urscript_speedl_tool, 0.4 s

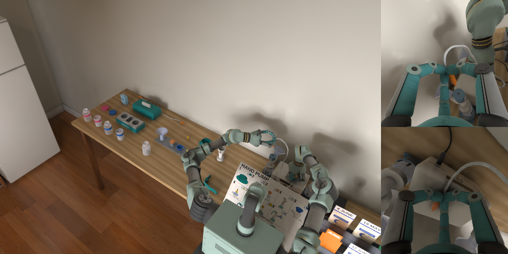R 609 1342 1063, 4 100 6, -79 0 61, 0, tips 0 -12 131, 5 3 135, -5 2 135. L 494 1153 1185, 100 9 -5, -3 -14 -99, 0, tips 0 13 132, 6 -2 134, -4 -3 134. Base. Camera 1468, 1 67 75, 100 -1 0

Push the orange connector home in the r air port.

speedl(in_tool([0.003, 0.001, 0.016, 0.00, 0.00, 0.00]), a=5) # right
rq_move(245) # right
set_thumb([0.000, 0.000, 0.000]) # right
set_index([0.000, 0.000, 0.000]) # right
set_middle([0.000, 0.000, 0.000]) # right
speedl(in_tool([0.000, 0.000, 0.000, 0.00, 0.00, 0.00]), a=5) # left
rq_move(245) # left
set_thumb([0.000, 0.000, 0.000]) # left
set_index([0.000, 0.000, 0.000]) # left
set_middle([0.000, 0.000, 0.000]) # left
set_base([0.000, 0.000, 0.000])
